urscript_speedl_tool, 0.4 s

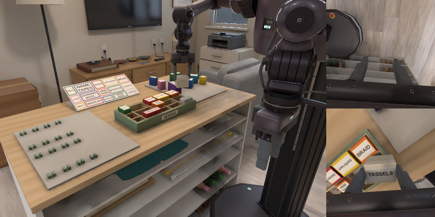R 94 313 1080, 0 100 0, 99 0 17, 60. L 229 299 401, 0 100 0, -72 0 -69, 51. Base. Camera 467, 0 41 91, 100 0 0

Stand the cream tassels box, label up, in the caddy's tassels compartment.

speedl(in_tool([-0.044, -0.039, 0.052, 0.01, 0.01, -1.23]), a=5) # right
rq_move(123) # right
speedl(in_tool([0.001, 0.000, 0.000, 0.00, 0.00, 0.00]), a=5) # left
rq_move(137) # left
set_base([0.000, 0.000, 0.000])
